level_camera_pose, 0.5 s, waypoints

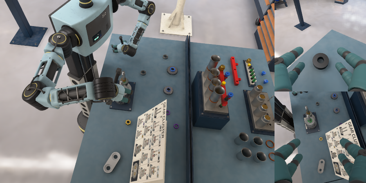R -55 757 490, 16 86 48, 95 0 -32, 79, tips 19 -48 131, 19 48 131, -19 48 131, -19 -48 131. L -116 1164 1199, -45 50 74, 85 0 52, 68, tips 18 42 131, 19 -42 131, -19 -42 131, -19 42 131. Base. Camera 2113, 3 83 55, 100 -3 0
R486689372516586548595500468079t500500500i500500500m500500500r500500500 L471791550455550574585500552068t500500500i500500500m500500500r500500500 B500500500

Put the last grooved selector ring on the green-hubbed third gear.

R486689372516586548595500468080 L466803558461550577589500545068t500501500m500499500
